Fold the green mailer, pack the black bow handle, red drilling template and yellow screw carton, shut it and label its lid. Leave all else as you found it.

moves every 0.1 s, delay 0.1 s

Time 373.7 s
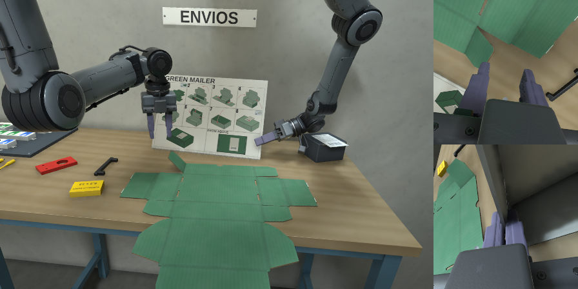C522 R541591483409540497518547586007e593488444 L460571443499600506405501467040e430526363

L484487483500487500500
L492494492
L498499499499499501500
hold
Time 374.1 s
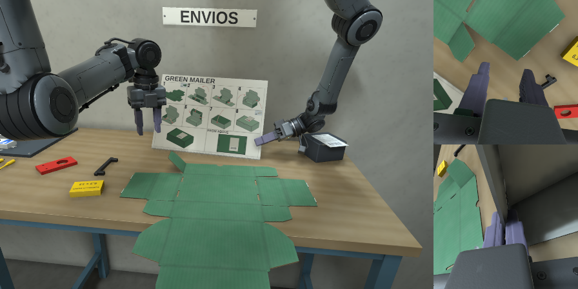C522 R541591483409540497518547586007e593488444 L455566437498600505411501454040e432526353

L501500501500500500500
L500500500
R498500501
R487500501500499500500
R474500502
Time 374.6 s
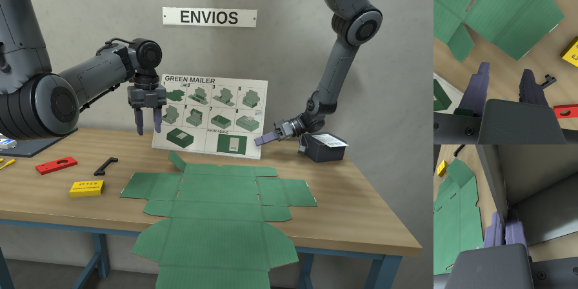C522 R541591483409541497518547586007e593488444 L455566437498600505411500454040e432526354

R466500503500498500500
R465500503
R467500503501499500500
R468500502501499500500
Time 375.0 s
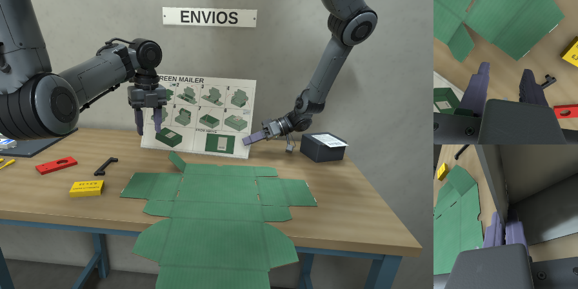C522 R528591484409541495516547587007e591489447 L455566437498600505411500454040e432526354

R467499502500498501500
R467499503
R467500503500499500500
R468500503500498500500
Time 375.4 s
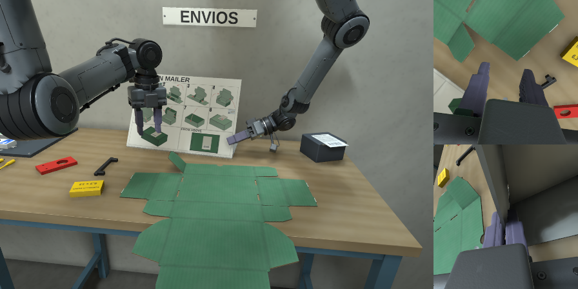C522 R514591484409540493514547587007e587491449 L455566437498600505411500454040e432526354

R468500503
R468500503500499500500
R468500502500499500500 L500500500
R468499502500498500500
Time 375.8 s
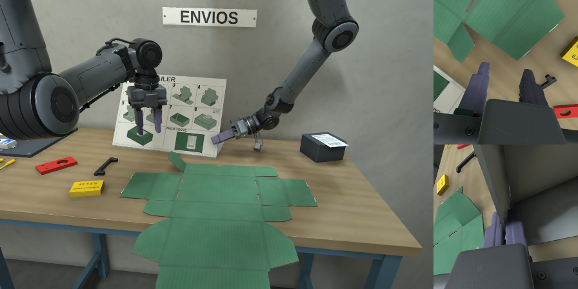C522 R500591485409541491512547588007e582493452 L455566437498600505411500454040e432526354

R467499502
R467500502500498501500
R469500502
R469499503500499501500
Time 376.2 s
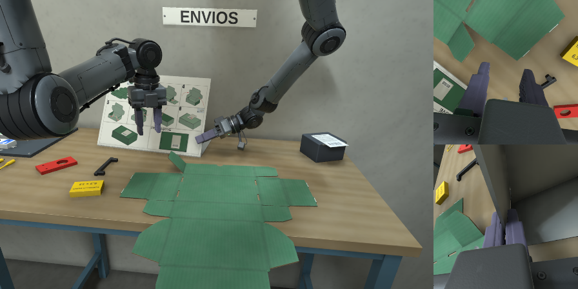C522 R485591485409541489510547588007e575497455 L455566437498600505411500454040e432526354

R468499503500498501500
R468499503
R469499502
R471500502501499501500
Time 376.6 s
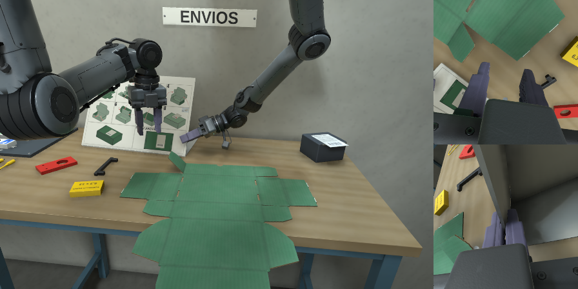C522 R471591486409540487508547588007e567500457 L455566437498600505411500454040e432526354

R472499502500498501500
R473499502500498501500e480502509
R477499502e482501507
R482499501500499501500e486502504
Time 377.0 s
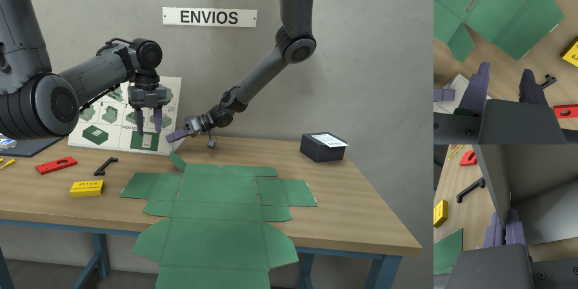C522 R458591486410540486507547588007e558502460 L455566437498600505411500454040e432526354

R490500500e492502502
Re497501500
hold
hold
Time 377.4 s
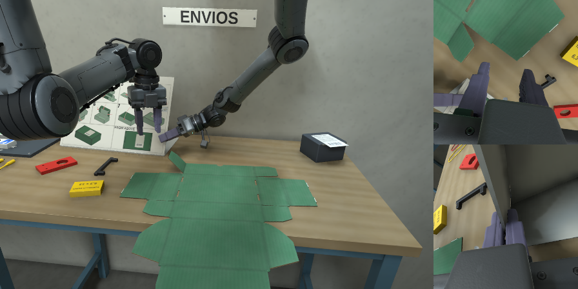C522 R453591486410540485506547588007e554503461 L455566437498600505411500454040e432526354

hold
hold
hold
R501499501
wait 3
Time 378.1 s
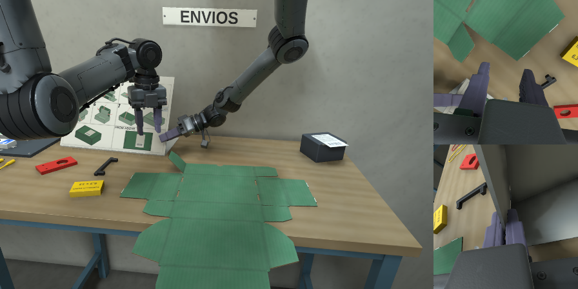C522 R454591487410540485506547588007e554503461 L455566437498600505411500454040e432526354

R500500500500500500533
hold
hold
hold
R500500499
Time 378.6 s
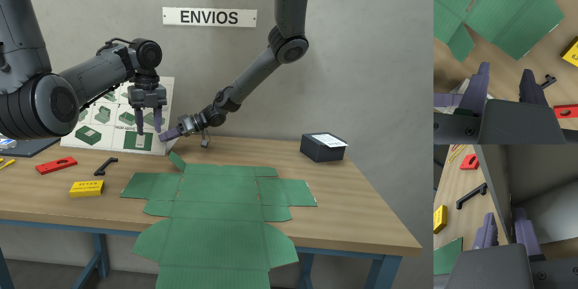C522 R454591487410540485506547588032e554503461 L455566437498600505411500454040e432526354

hold
R503499500
R520491502
R537483501
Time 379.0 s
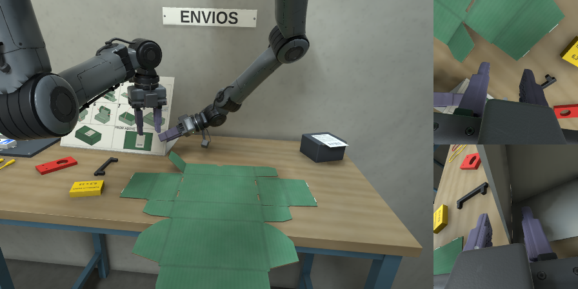C522 R455590487410540485506547588040e555503461 L455566437498600505411500454040e432526354

R534485485
R518490464
R503494451
R498497453500500500500
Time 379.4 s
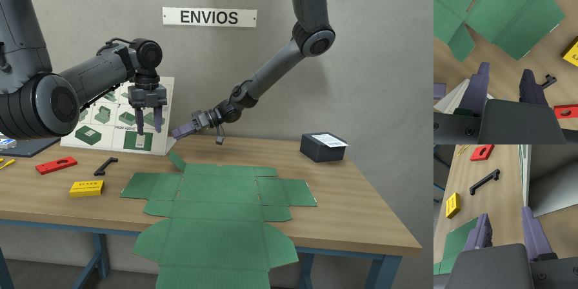C522 R467585477410540485506547588040e571497458 L455566437498600505411500454040e432526354

R498499472
hold
hold
R500500500
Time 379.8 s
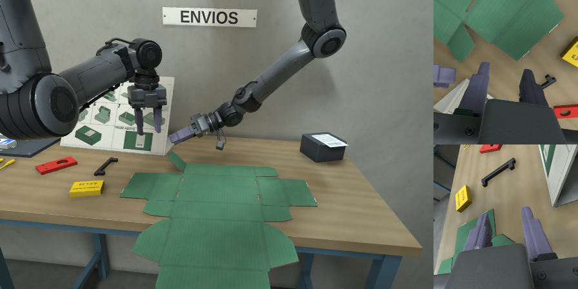C522 R467584467410540485506546588040e576497453 L455566437498600505411500454040e432526354

hold
B498500494
B496500483
B493500471
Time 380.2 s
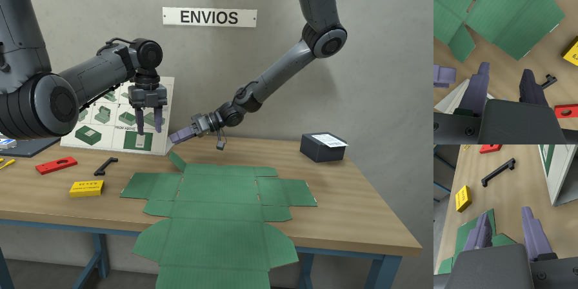C522 R468584467409540486507547588040e577497452 L456566437498600505411500455040e432526354

B490500461
B488500451
B486500442
B484500435
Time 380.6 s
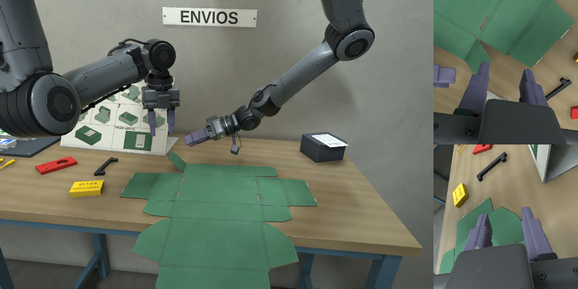C522 R482584463409540498519547586040e587497437 L466566435498600505406500467040e431526355

B482500430
B481500427
B482502425
B482503425
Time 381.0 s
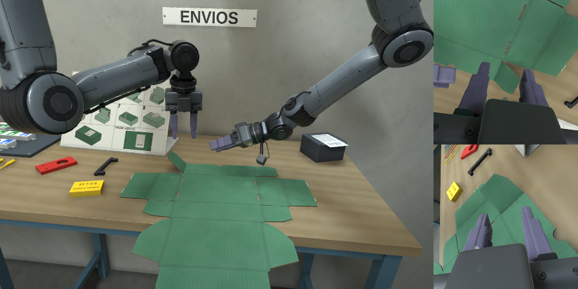C522 R505584452410540518537547580040e600497405 L483566429500600506401500489040e431526359

B482502428
B483500431
B484500437
B486500444
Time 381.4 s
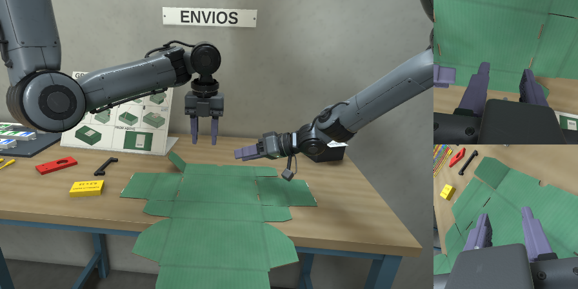C522 R524584437417540538554547570040e606497369 L497566419501600506401500511040e431526363

B489500453
B491500463
B493500474
B496500485
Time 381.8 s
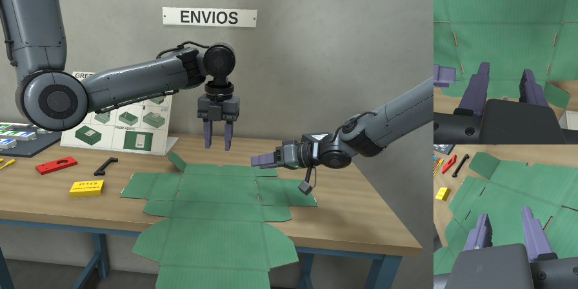C522 R534584426423540549563547562040e606497345 L505566412502600505403500524040e432526365

hold
hold
hold
hold
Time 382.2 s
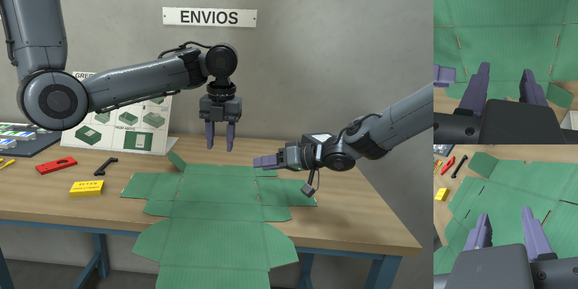C522 R534584425423540550564547561040e605497341 L506566411502600505403500526040e432526365

E501500
E514500
E539500
E563500
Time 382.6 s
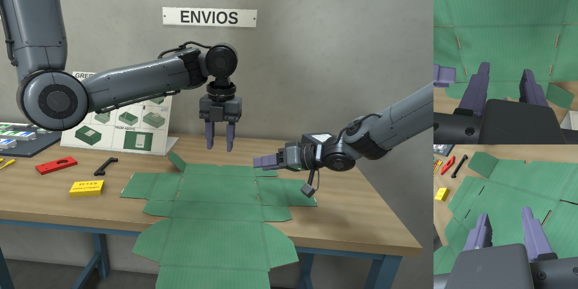C522 R534584425423540550564547561040e605497341 L506566411502600505403500526040e432526365

E571500
E556500
hold
hold
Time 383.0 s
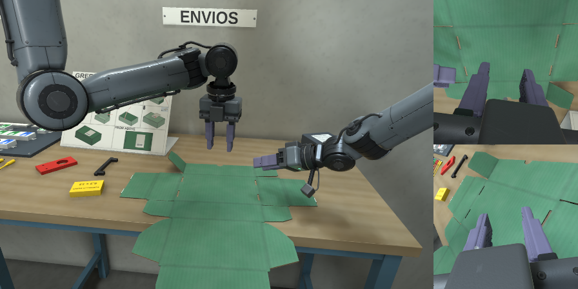C522 R534584425423540550564547561040e605497341 L506566411502600505403500526040e432526365

hold
hold
hold
hold
R500500500500499499540 L498501503502500500540
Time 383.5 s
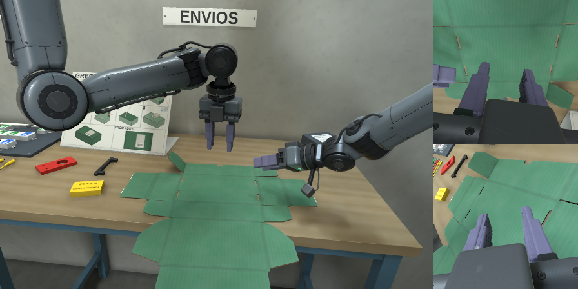C522 R534584425423540550564547561040e605497341 L506566411502600505403500526040e432526365

R498501496503496495540 L490508517511500500540
R495502493506492492540 L482514533520500500540e433503549
R493503493507490489540 L476516535519495500540e429494562
R494503492507489487540 L478515530512487498540e443486554
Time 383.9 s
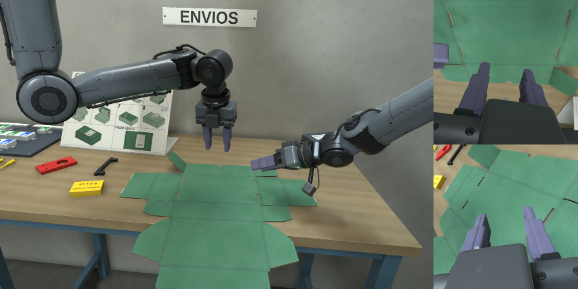C522 R532585423424547545563539567051e607496342 L504570422508597524403502525047e421527381

R495504490507488487536 L482514523505480495539e467488532
R495504490507487487500 L485512517500474493500
R495503490508487486500 L488510515497471493500
R495503490508488486500 L489510514496471493500
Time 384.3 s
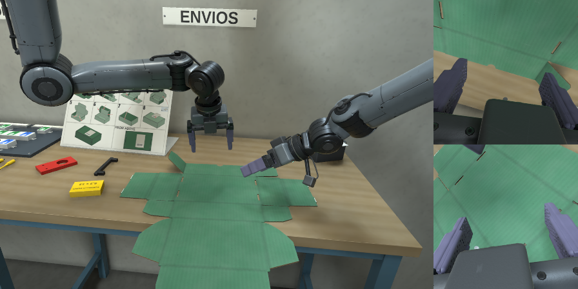C522 R529586420430563533557522579094e608493348 L500576434507595530401510491093e412523401

R495504490507488486500 L488510514497471493500
R495504491507488487500 L487509514497471494500
R495503492508488487500 L488509514497472494500
R496503491508488486500 L490510514497472493500
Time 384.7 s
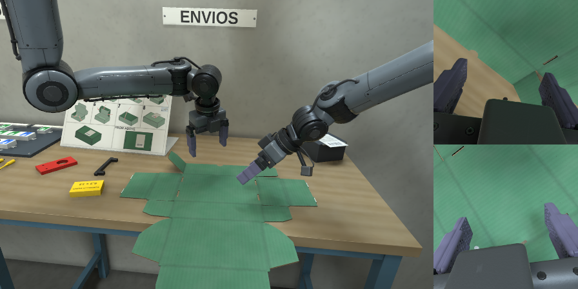C522 R525588417441578523544507590094e608491354 L498580441502597523416515448093e416525395

R495502491508488486500 L488509515497471493500
R495502492507488487500 L488509514497471493500
R496503492507488487500 L490509514497471493500
R495503492508488486500 L489509515497471494500
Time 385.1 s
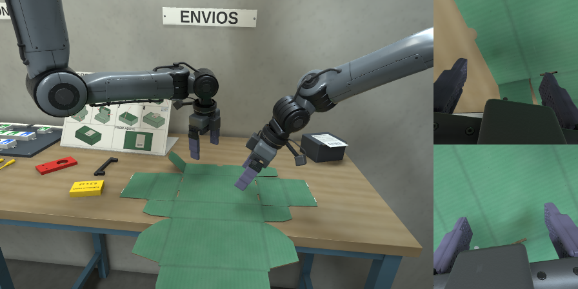C522 R522589414458589517526495596094e605491362 L495585449502599515449514415093e421526390

R495502492508488486500e478500519 L489509515497472494500
R495501493508488487500 L489509515497472493500
R497501495506491490500 L492507511498478495500
R499501497502496495500 L497503504499490498500
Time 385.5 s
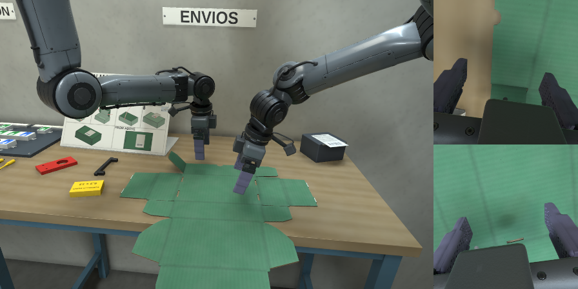C522 R519590412476596515506487599094e599491372 L493589457505600508491508401093e428527388

hold
hold
hold
R488518494492500500500 L505512499497500500496
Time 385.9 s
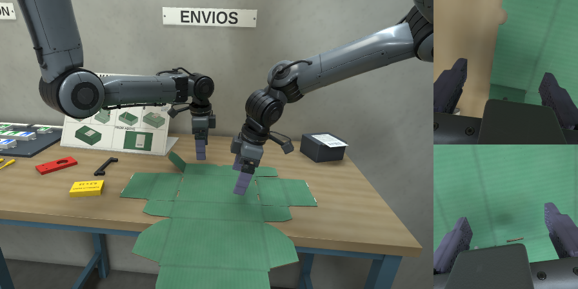C522 R519590411479597514504487599094e597491375 L493589457505600507496508400093e430527388

R479534489486500500500 L512524498493500500500
R483530491490500500500 L513527498492500501500
R495520497 L513525497492500501500
R501514499 L510520496
